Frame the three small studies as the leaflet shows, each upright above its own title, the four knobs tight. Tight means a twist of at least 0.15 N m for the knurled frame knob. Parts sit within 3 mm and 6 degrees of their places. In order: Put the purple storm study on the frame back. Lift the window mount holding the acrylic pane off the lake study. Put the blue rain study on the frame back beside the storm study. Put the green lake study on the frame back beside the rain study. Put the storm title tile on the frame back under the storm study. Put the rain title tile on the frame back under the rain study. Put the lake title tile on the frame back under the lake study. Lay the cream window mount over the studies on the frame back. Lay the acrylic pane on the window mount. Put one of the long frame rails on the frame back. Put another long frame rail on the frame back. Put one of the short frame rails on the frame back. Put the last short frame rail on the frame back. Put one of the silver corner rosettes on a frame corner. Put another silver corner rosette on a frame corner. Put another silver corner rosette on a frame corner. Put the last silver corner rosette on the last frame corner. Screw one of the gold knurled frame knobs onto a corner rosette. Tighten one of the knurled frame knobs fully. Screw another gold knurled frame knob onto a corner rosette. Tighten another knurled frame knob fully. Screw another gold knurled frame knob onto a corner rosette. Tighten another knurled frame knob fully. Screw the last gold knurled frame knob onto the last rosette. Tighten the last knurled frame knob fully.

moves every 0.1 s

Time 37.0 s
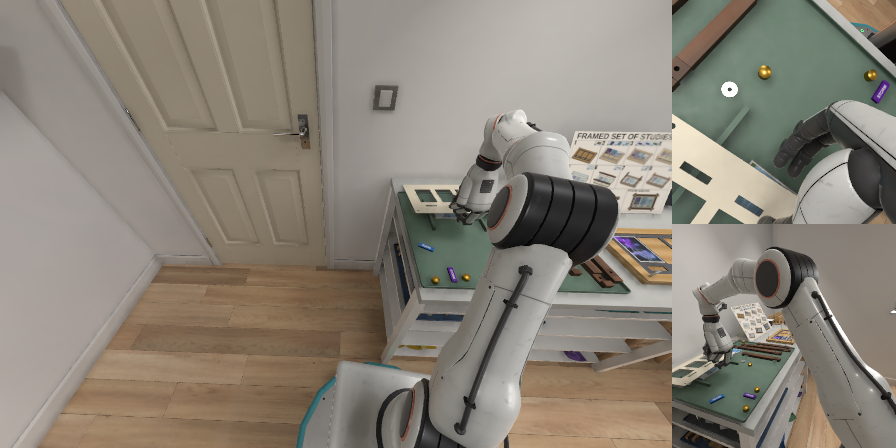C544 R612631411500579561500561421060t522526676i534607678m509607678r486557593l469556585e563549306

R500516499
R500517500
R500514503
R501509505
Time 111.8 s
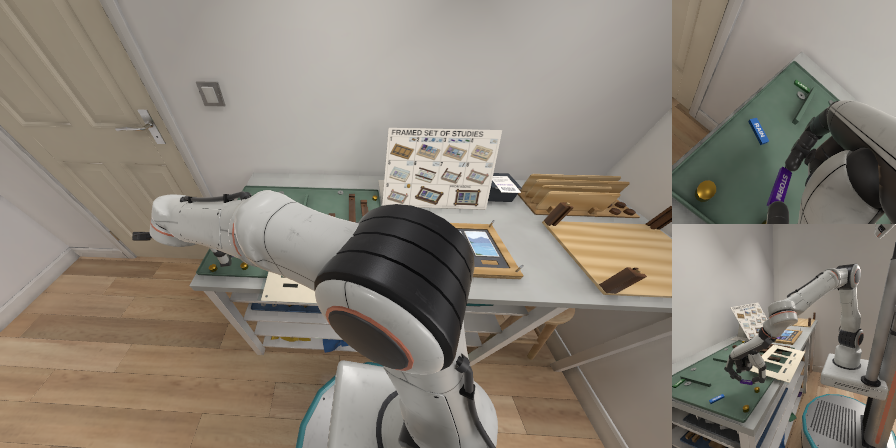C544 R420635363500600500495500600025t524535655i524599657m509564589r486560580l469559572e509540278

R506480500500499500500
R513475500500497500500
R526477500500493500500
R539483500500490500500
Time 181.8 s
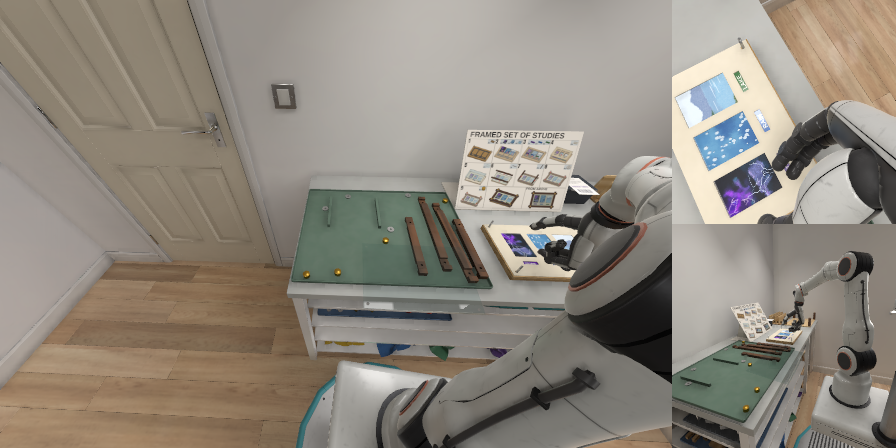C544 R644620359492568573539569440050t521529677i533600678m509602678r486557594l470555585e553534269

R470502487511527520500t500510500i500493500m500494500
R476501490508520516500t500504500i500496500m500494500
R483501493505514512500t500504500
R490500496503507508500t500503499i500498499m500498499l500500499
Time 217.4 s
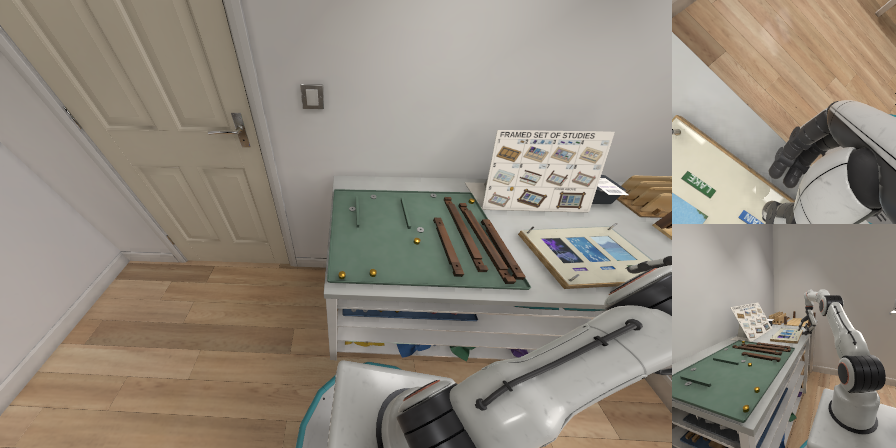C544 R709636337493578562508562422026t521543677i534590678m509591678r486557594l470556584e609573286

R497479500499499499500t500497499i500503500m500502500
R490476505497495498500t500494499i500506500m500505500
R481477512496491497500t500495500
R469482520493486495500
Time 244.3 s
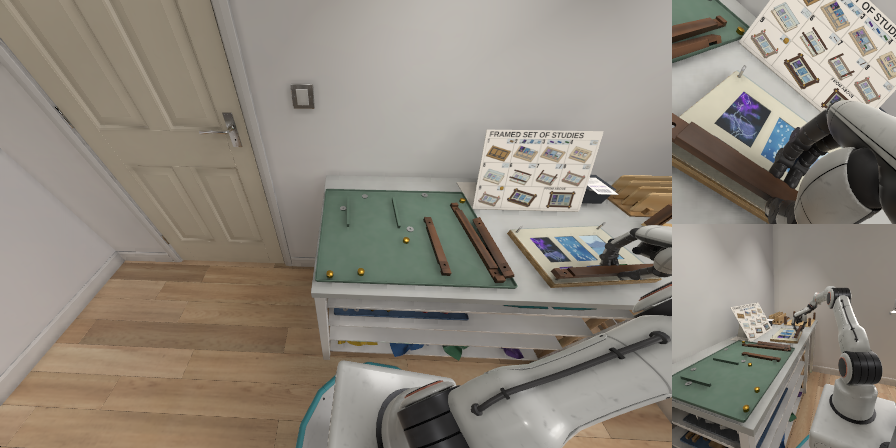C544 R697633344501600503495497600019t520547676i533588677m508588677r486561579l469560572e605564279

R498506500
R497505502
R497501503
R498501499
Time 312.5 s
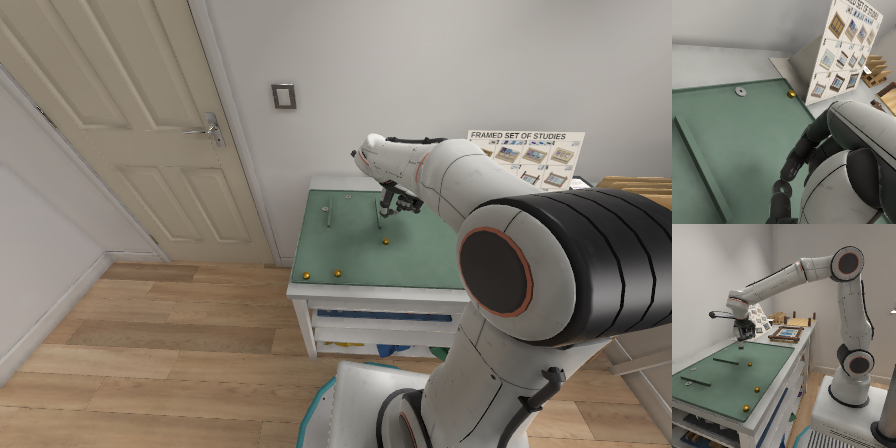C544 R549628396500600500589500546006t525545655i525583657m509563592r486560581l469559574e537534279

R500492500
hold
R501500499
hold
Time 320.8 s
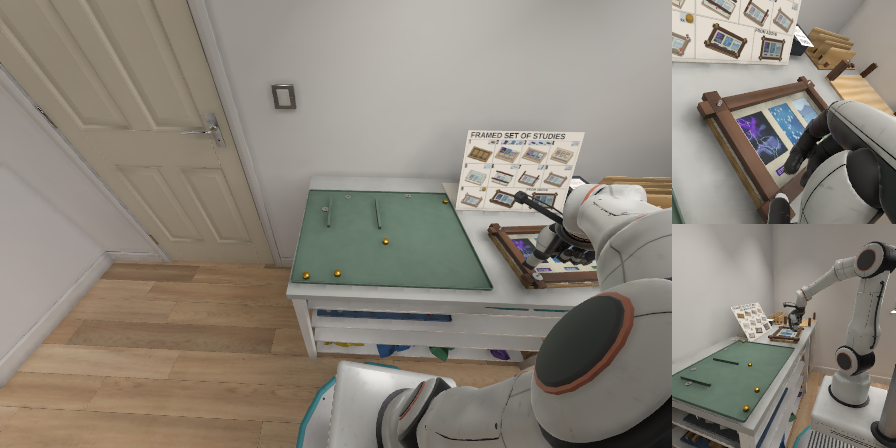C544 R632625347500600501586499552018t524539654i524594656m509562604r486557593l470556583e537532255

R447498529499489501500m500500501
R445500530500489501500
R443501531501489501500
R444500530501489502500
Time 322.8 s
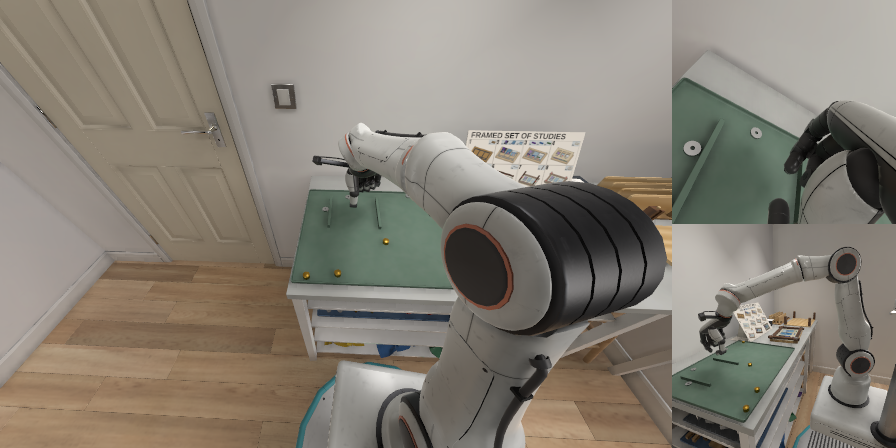C544 R513625413501600499522501598018t524539655i524595656m509562605r486557594l470556584e534536283

R445501530502489501500
R450504526501490502500
R460510522501492502500
R473516515501494502500
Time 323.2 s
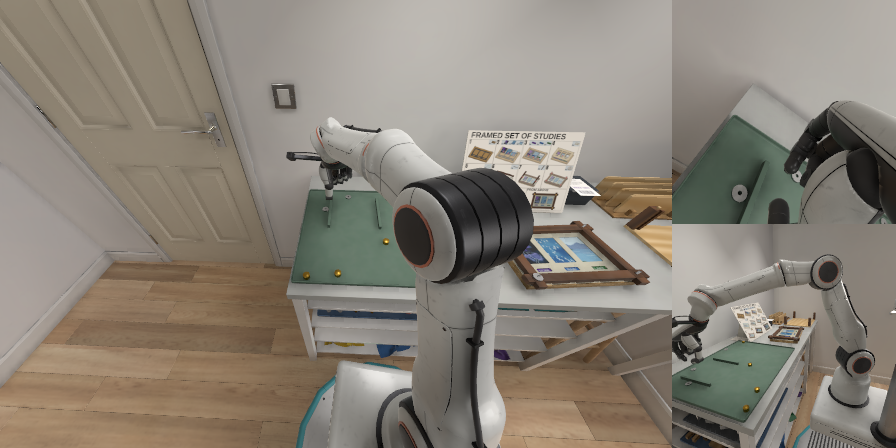C544 R493626423501600499509501600018t524539655i524595656m509562605r486557594l470556584e527542296

R486521508
R495520503
R499516500
R501509500
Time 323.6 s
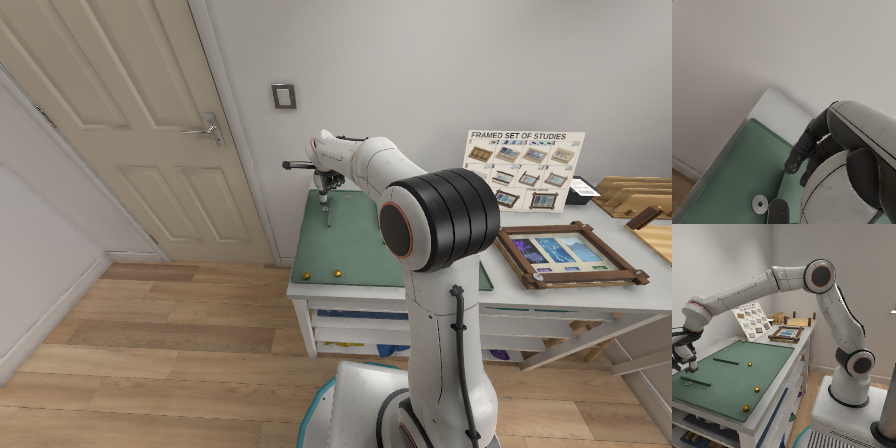C544 R487635427500600499505501600018t524539655i524595656m509562605r486557594l470556584e525544300

hold
hold
R501499499501499500500
hold
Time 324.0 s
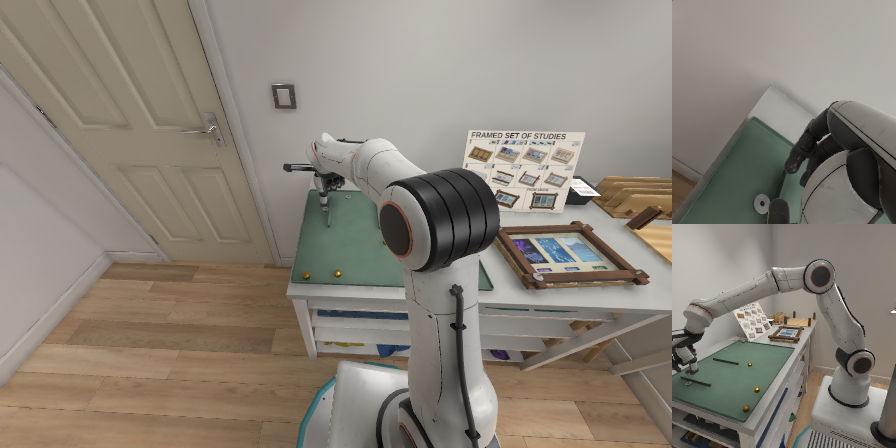C544 R487636427500600500504500600018t524539655i524595656m509562605r486557594l470556584e525544300

hold
R501504499
R501511498
R502520497
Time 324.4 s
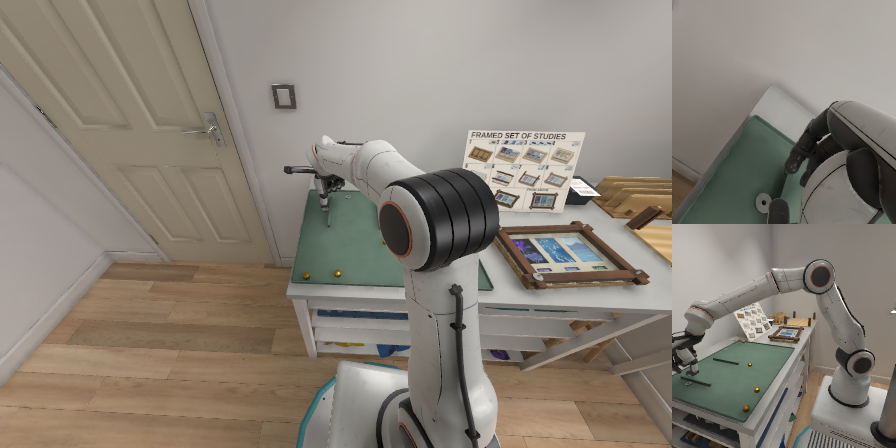C544 R488639427500600500504500600018t524539655i524595656m509562605r486557594l470556584e525544301

R502525497
R502523498
R501517498
R501511498
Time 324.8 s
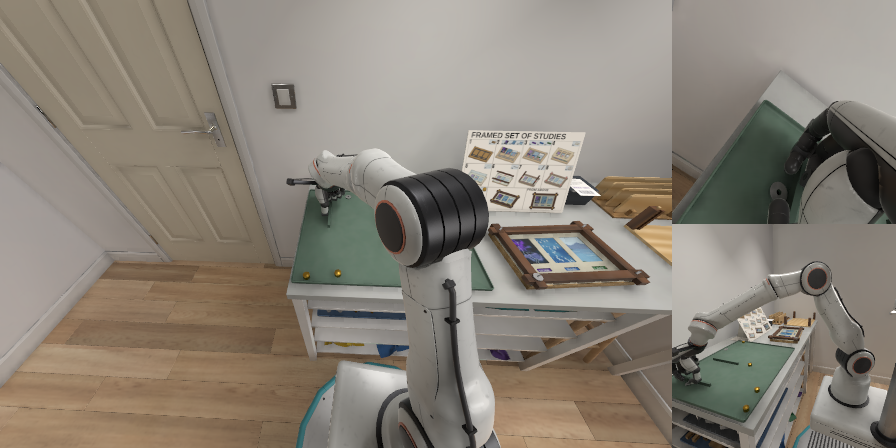C544 R488648426500600500504500600018t524539655i524595656m509562605r486557594l470556584e524546303

R501507498
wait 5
R501499499i500500501
hold
hold
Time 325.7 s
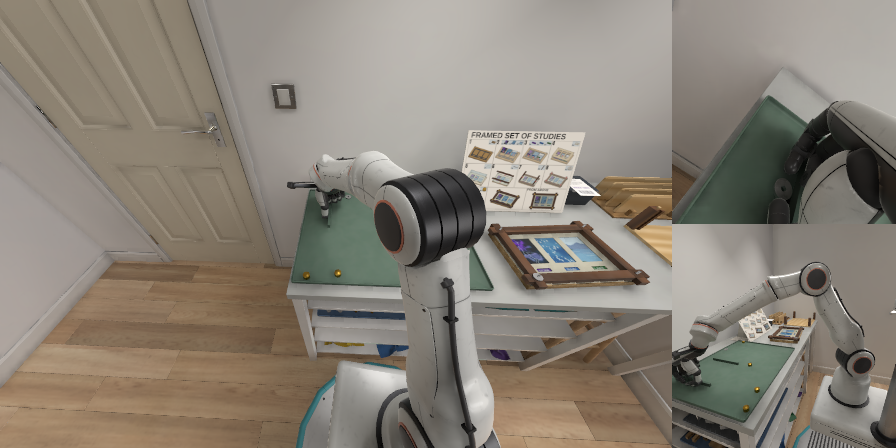C544 R488650426500600500504499600018t524539655i524595657m509562605r486557594l470556584e524546303

Rt500505499i500495500
hold
R501499498i501495500
Ri501495500
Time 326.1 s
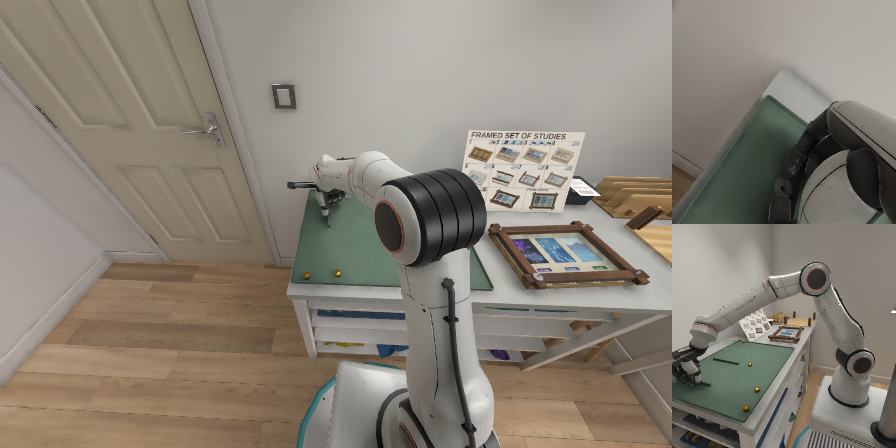C544 R488650426500600500504500600011t524543654i525590657m509562605r486557594l470556584e524546303

R501499499t500501500i500495500
Rt500502500i500495500
Rt500503500i500495500
Rt500504500i500495500
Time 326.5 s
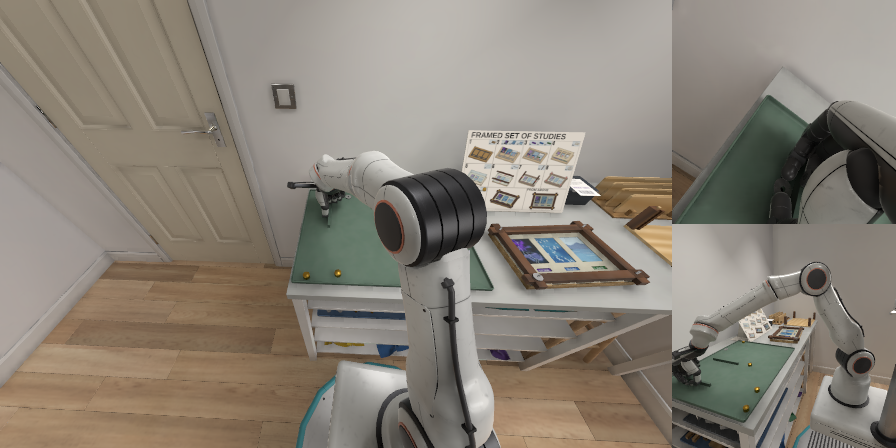C544 R488650426500600500504500600007t524545654i525585657m509562605r486557594l470556584e524546303

Rt500504500i500495500
Rt500501499i500498499
Rt501503498i501497497m500500496r500500496l500500497
Rl501500496
R501498499t501505498i501495498m500500495r500500496
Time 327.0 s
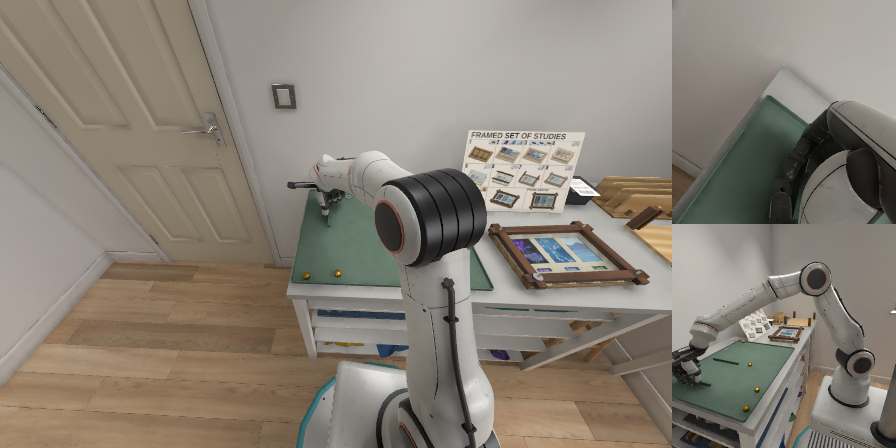C544 R488650426500600500504500600006t524545654i526584656m509562603r486557591l470556582e524546303

R501497499m500500495r500500496l501501496
R501491499
R500484499m500500496r500501496l500501497
R500474500m500500496r500501496l500501497
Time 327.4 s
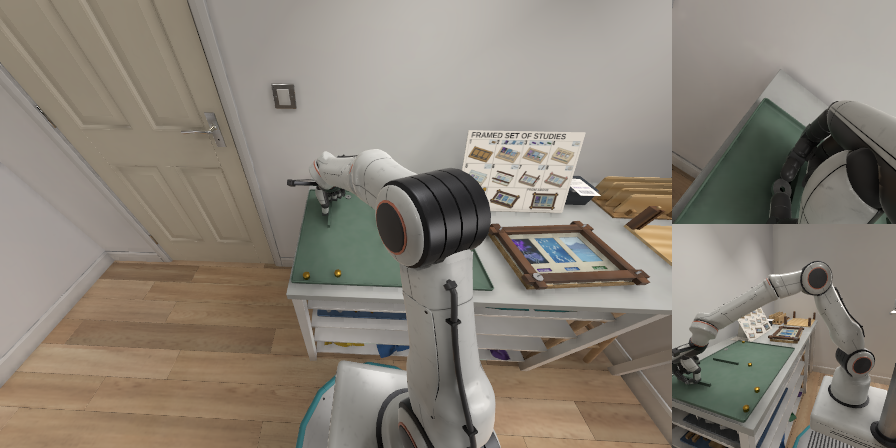C544 R488647426500600500504499600006t524545655i526583657m509562597r486557586l470557577e524545302

R500466500
R501460499m500501497r500501497l500501498
R501461499
R501467500m500501498r499502498
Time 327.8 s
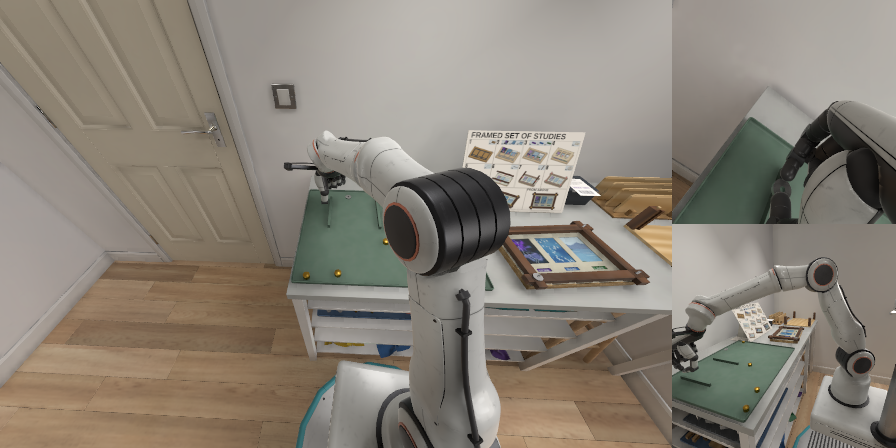C544 R488632426500600501504499600006t524545655i526583657m509563592r486558582l469558574e526543298

R501477499
R501487499
hold
hold
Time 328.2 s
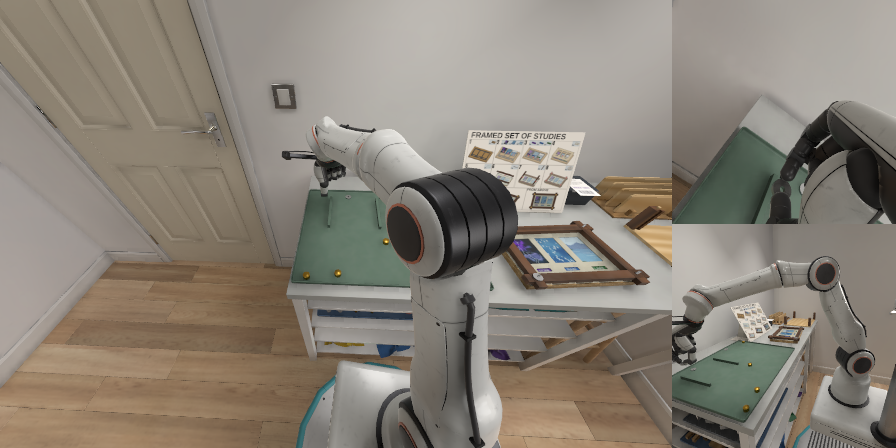C544 R488625426500600500504500600007t524545655i526583657m509563591r485559581l469559574e526542297

hold
R507498497
R515497495
R530497492
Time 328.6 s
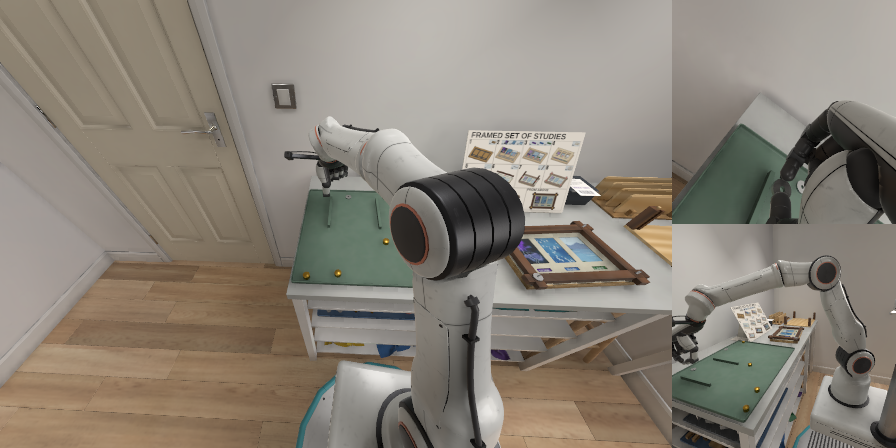C544 R490625425500600500504500600007t524545655i526583657m509563591r485559581l469559574e528541296

R543498489
R555497486
R561498484
R563499484499501500500
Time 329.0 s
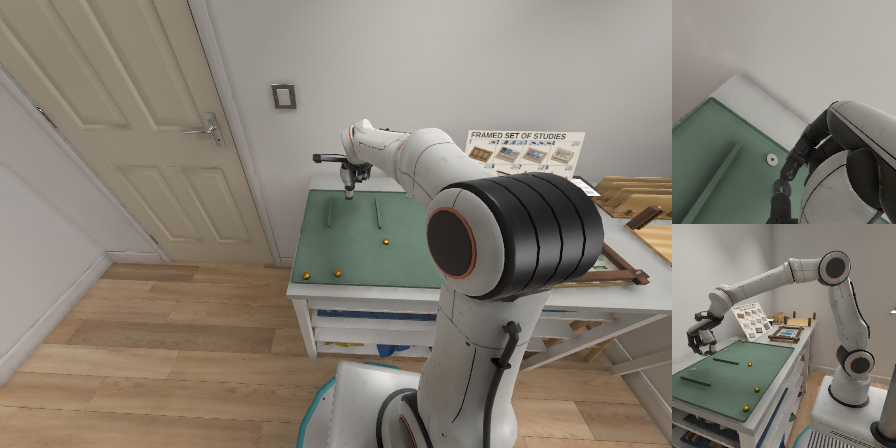C544 R513625420500600501504499600007t524545655i526583657m509563591r485559581l469559574e535537288

R563499484
R563499484499500500500
R563499484
R563499484
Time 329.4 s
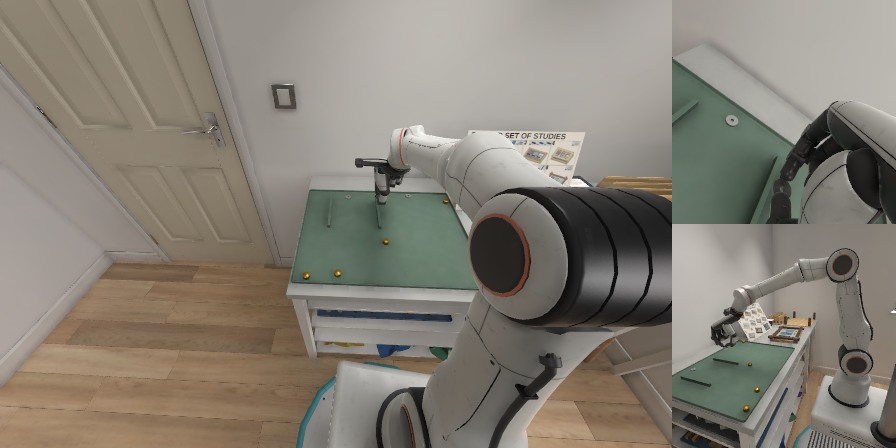C544 R540625413499600500504500600007t524545655i526583657m509563591r485559581l469559574e541535280

R562499483
R563499483
R562499484
R563500484
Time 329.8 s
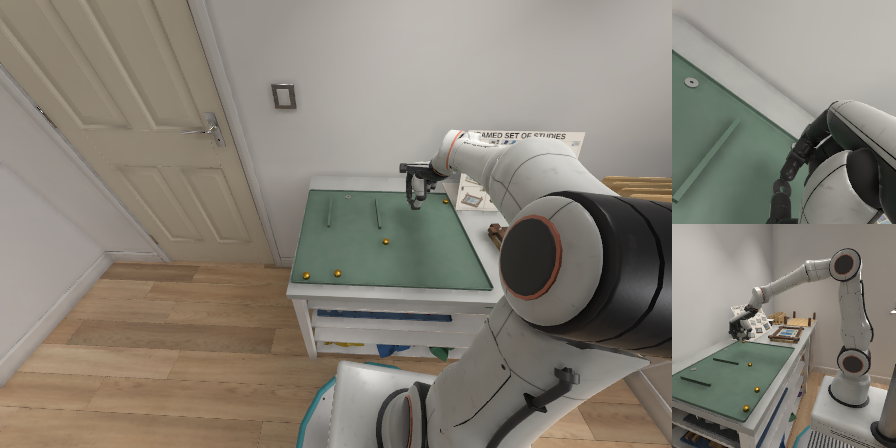C544 R563625407499600501504500600007t524545655i526583657m509563591r485559581l469559574e545534277

R563500484
R563500484
R562500484
R562499483
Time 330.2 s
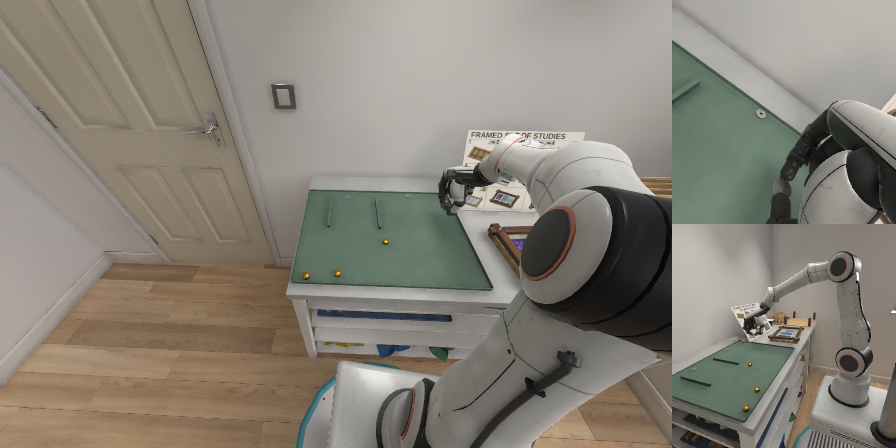C544 R590625400499600500504500600007t524545655i526583657m509563591r485559581l469559574e551535279

R563500483
R562500484
R561500484
R560500484
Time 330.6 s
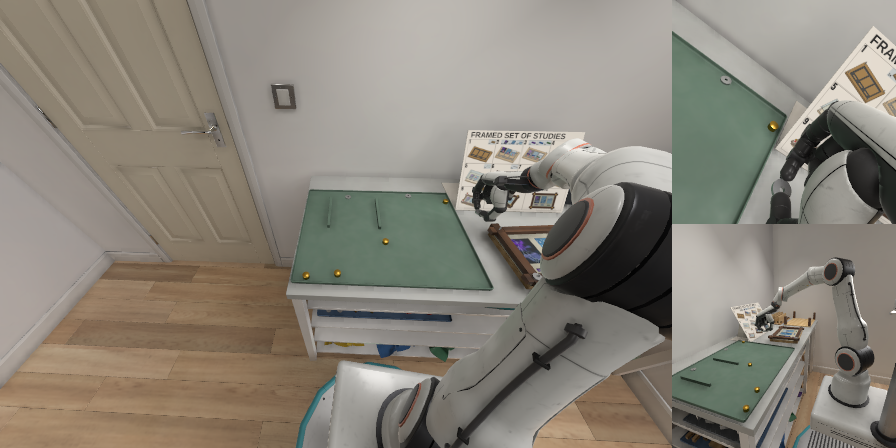C544 R621625393500600500504500600007t524545655i526583657m509563591r485559581l469559574e561538283

R557502485
R546506488500501500500
R532509491
R518509495
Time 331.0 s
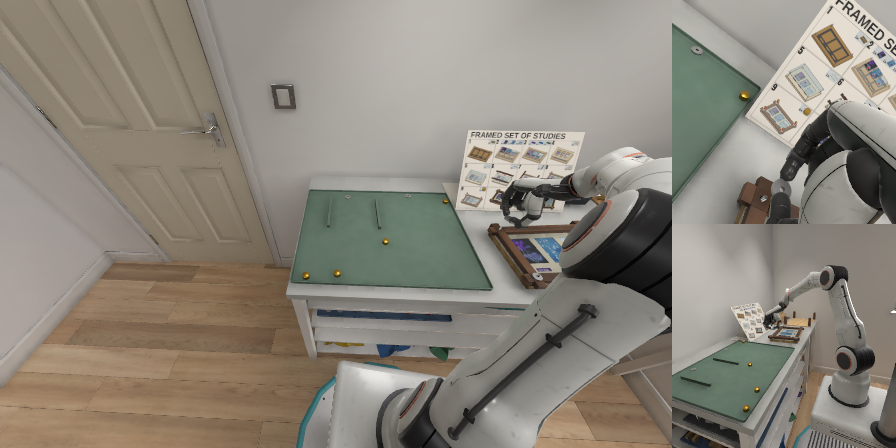C544 R641627387499600500504500600007t524545655i526583657m509563591r485559581l469559574e571543287

R506507498
R500503499
hold
hold
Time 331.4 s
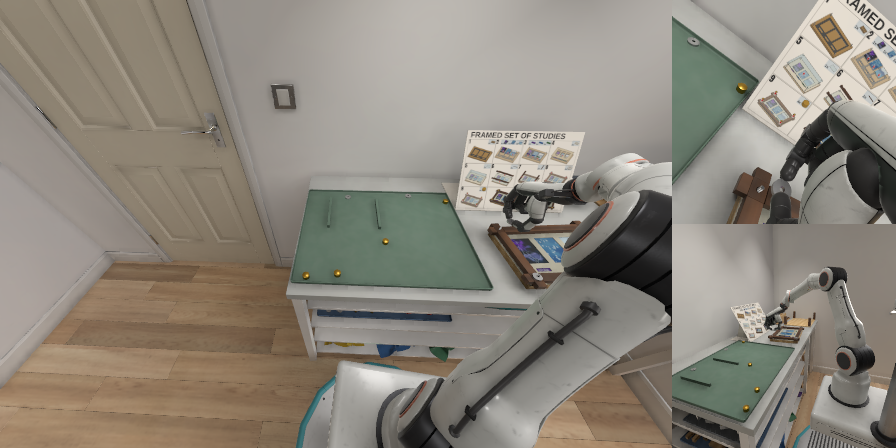C544 R643630387499600500505500600007t524545655i526583657m509563591r485559581l469559574e572543287

hold
hold
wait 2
R498499500
hold
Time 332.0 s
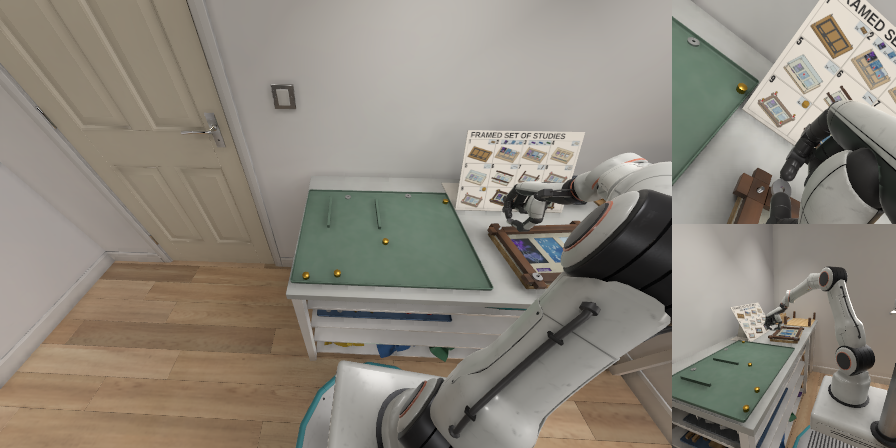C544 R643629387500600500505500600007t524545655i526583657m509563591r485559581l469559574e572543287

hold
hold
R498503500
R496507501
R493512502
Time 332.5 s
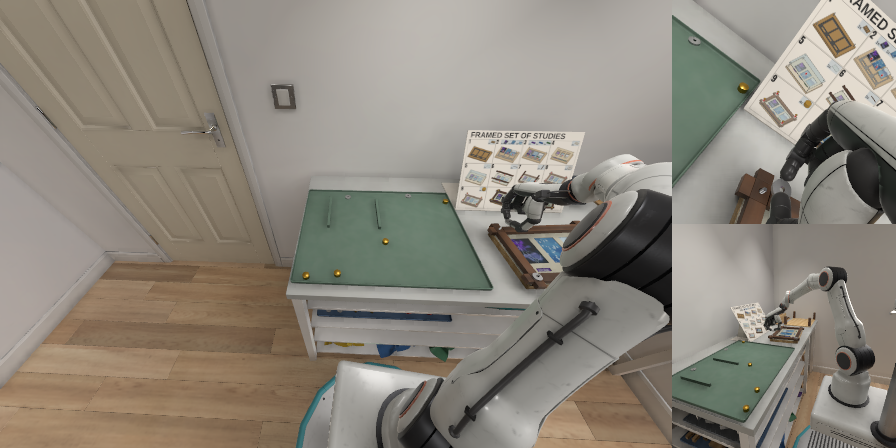C544 R642631388500600500505500600007t524545655i526583657m509563591r485559581l469559574e572543287

R493514502
R495512501
R497508500
R498503501
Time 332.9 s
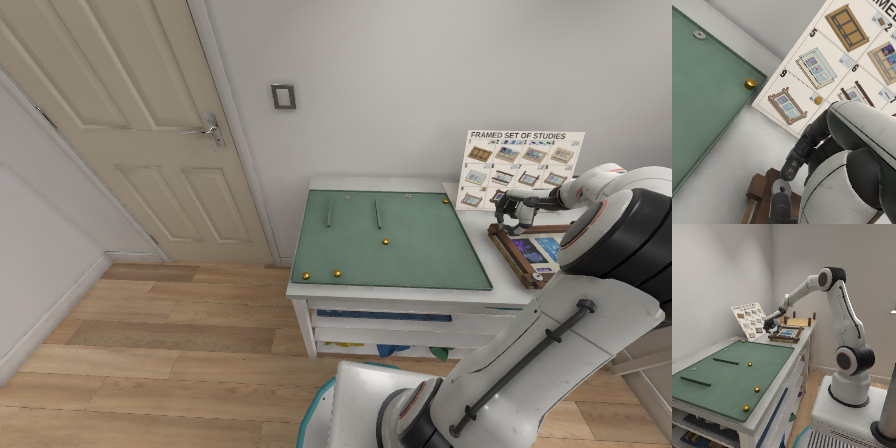C544 R640637388500600500505500600007t524545655i526583657m509563591r485559581l469559574e572543288

R498501501
R499500499
R500500497
R501500498
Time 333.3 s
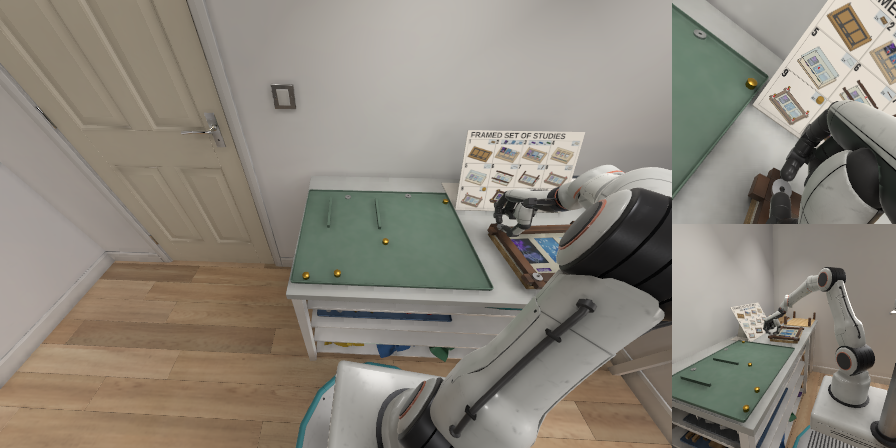C544 R640637389500600500505500600006t524545655i526584657m509563591r485559581l469559574e572544288

R500501500
R500502500
R499501499
R499502498
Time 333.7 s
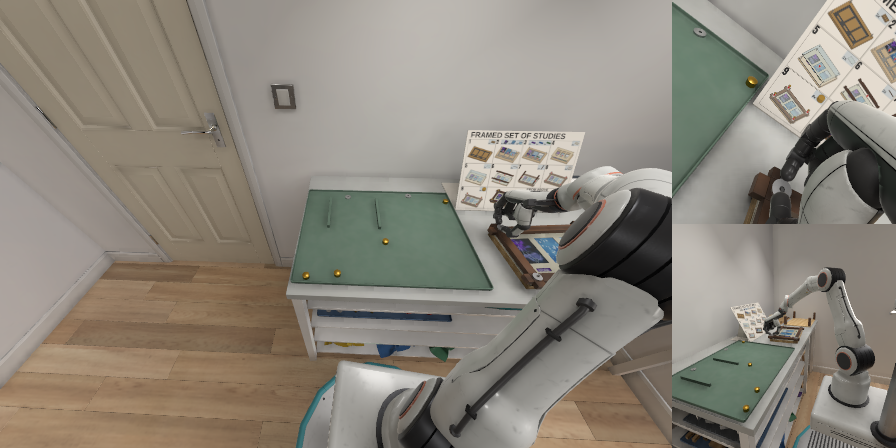C544 R640638389500600500505500600006t524545655i526584657m509563591r485559581l469559574e572544289

R499504499
R499504499
R499502499t500504499i500496499
Rt500501500i500499500
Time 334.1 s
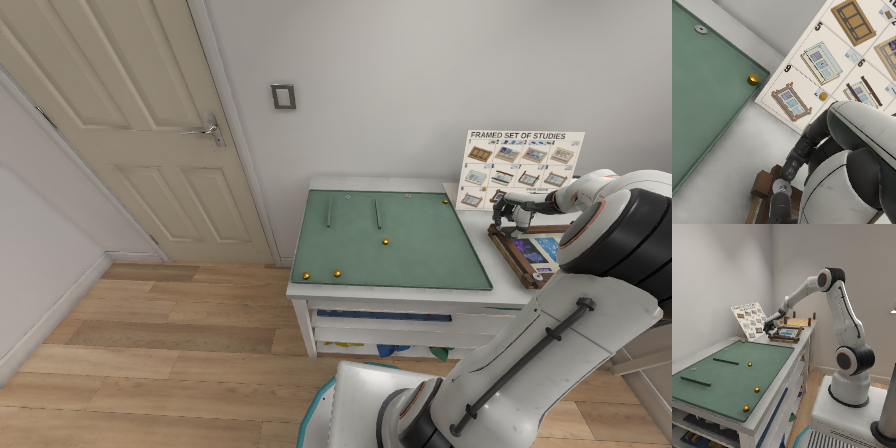C544 R640640389500600500505500600006t524545655i525584657m509563591r485559581l469559574e572544289

Rt500499500i500501500
Rt500498500
Rt500497500i500502500
Rt500497500i500503500
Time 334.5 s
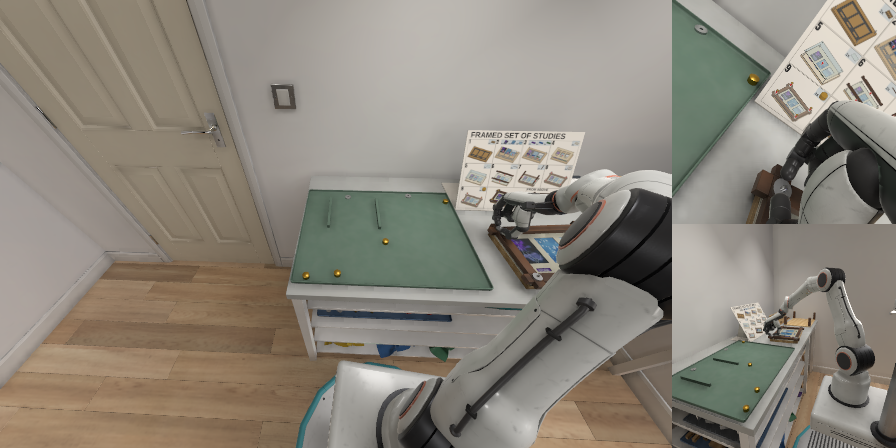C544 R640640389500600500505500600009t524544655i525585657m509563591r485559581l469559574e573544289

Rt500495500i499508500m500499504r500499502l500499502
Rt500492500i499510499m500499508r500498506l501497504
Rt500495500i499508499m500499510r500499505l500499504
Rt500498500m500500508l500500502
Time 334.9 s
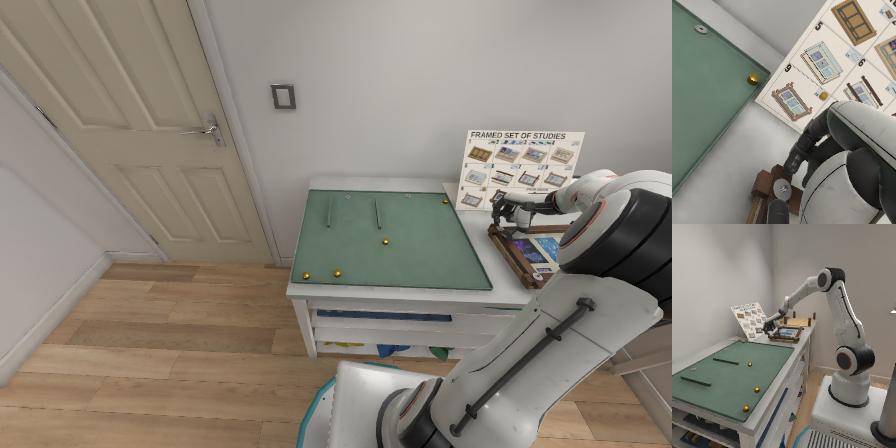C544 R640640389500600500505500600020t524536655i524595656m509562599r486558586l469556578e572544289

Rm500500505r500500503l500500502
Rt500501500m500500503l501500503
Rr500500503
Rm500500501r500500503l501500502
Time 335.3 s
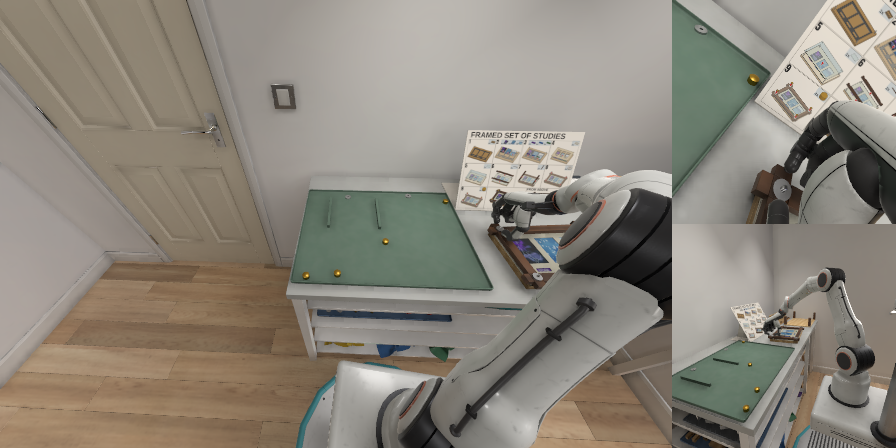C544 R640640389500600500505500600020t524537655i524596656m509562605r486558589l469557581e572544289

Rr500500503l500500502
Rr500500503l500500502
Rl500499502
Rl501499501
R499495499r500499501l501499501
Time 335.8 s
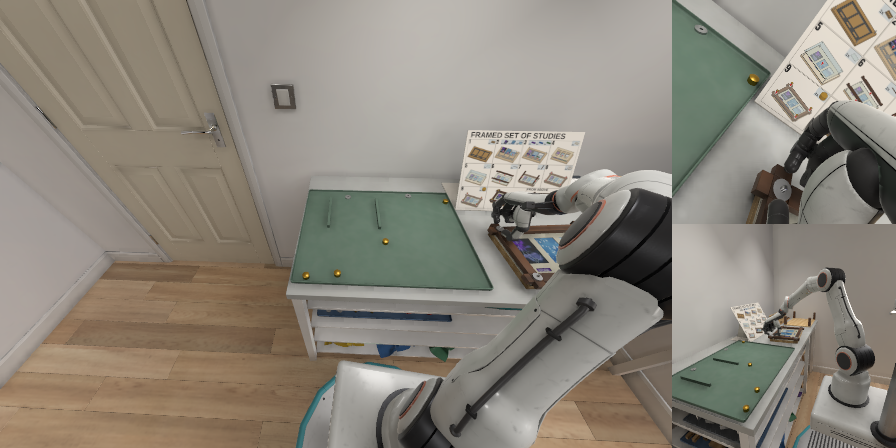C544 R640640389500600500505500600020t524537655i524596656m509562605r486558593l469556584e572544289

R499490499
R499481500
R498474501500501500500
R491471507500506500500t500502499i500498499m500500499r500500498l500500499
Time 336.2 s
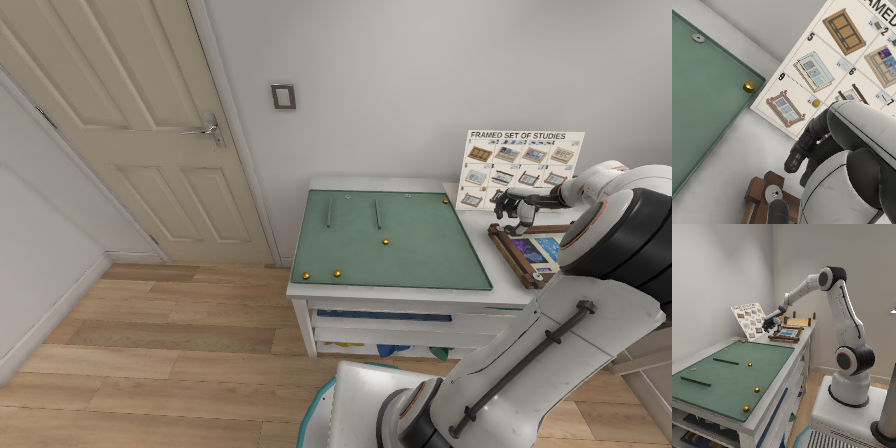C544 R640633389500600500505500600020t524537655i524596656m509562605r486557594l470555585e571543287

R483474514500511501500t500501500i500499500m500500501r500501500l501500500
R476482520500516502500t500502500i500498500m500500499r500500499l500500499
R472491523501520503500t500503499i500497499m500500496r500500496l501501497
R470496525501521503500t500499500i500500501m500500501r500500501l500500501
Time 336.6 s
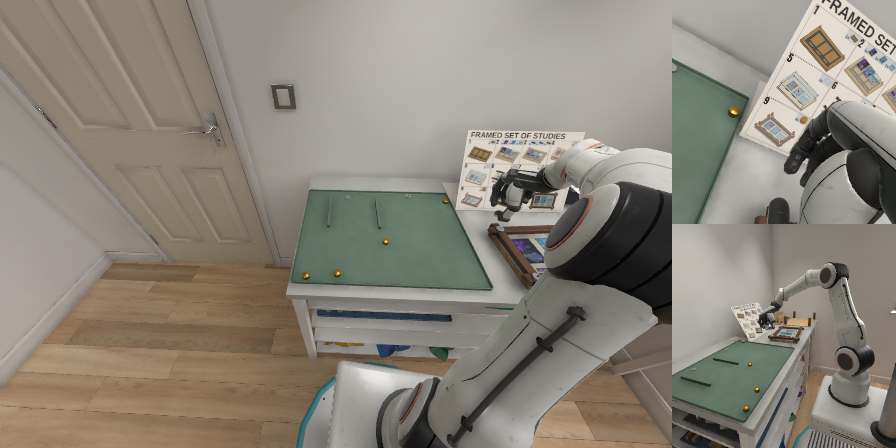C544 R630625397496600501528500596017t524540654i524594656m509562603r486557592l470556583e564540286

R471497524501520502500i500501501r500500502
R471498524502519501500t500498501
R472499523502519501500
R472500522502519502500
